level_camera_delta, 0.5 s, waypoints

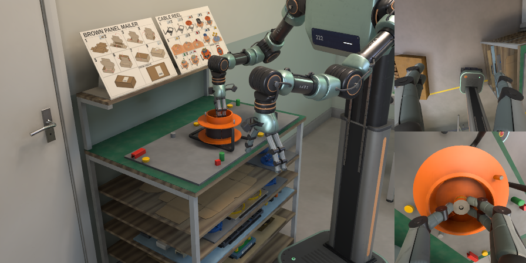R 74 716 1836, 0 100 0, 23 0 -97, 23, tips 0 -20 145, 12 19 146, -12 20 146. L 175 584 1140, 0 100 0, -53 0 85, 126, tips 0 75 145, 12 -74 147, -12 -74 147. Base. Camera 853, -1 40 92, 100 4 0

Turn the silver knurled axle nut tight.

R501500500500631500485t500514494i500488497m500490497 L500500500 B500500500
